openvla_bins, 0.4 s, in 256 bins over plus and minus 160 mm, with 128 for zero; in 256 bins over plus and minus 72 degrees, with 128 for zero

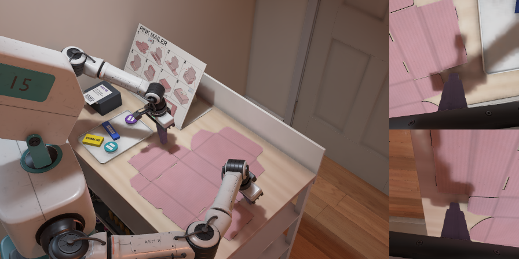R 196 248 1504, 27 49 83, -65 -54 53, 0. L -124 42 1710, 7 66 75, -64 -54 54, 0. Base. Camera 1274, 0 -70 -71

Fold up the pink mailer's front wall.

118 148 126 124 126 132 0 125 142 131 128 128 128 1 128 128 128
